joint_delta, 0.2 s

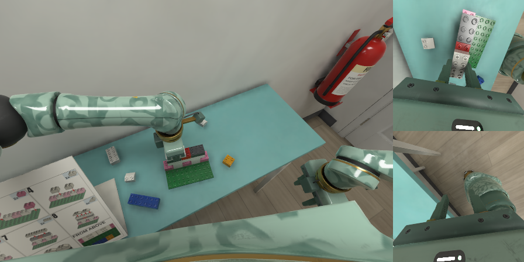R joints 58 87 -107 138 -155 70 -42, 202 -343 72, 1 1 -100, -100 3 -1, 48. L joints 76 16 -100 101 97 -94 34, 375 19 103, 1 0 -100, -99 -11 -1, 30. Torso joints 397. Base. Head -9 57. Camera 115 -11 620, 53 -8 -84, -15 -99 0

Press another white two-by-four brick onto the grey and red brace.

L499499500498498501499518 B500500500
